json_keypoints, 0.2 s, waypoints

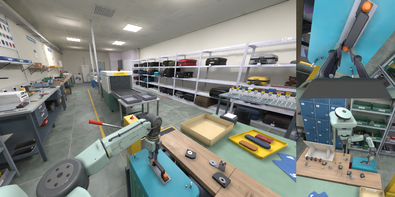R 606 311 33, 0 0 -100, -100 -7 0, 24. Base. Head 37 17. Camera 230 57 535, 76 58 -29, 61 -80 0
{"arm": {"points": [606.5, 310.6, 153.3, 628.3, 312.2, 33.3, 584.7, 309.2, 33.3]}, "base": [0.0, 0.0, 0.000], "head": [0.650, 0.293]}

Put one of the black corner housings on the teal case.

{"arm": {"points": [608.6, 309.6, 180.3, 650.2, 312.6, 60.2, 566.8, 306.8, 60.3]}, "base": [0.1, -0.1, 0.000]}
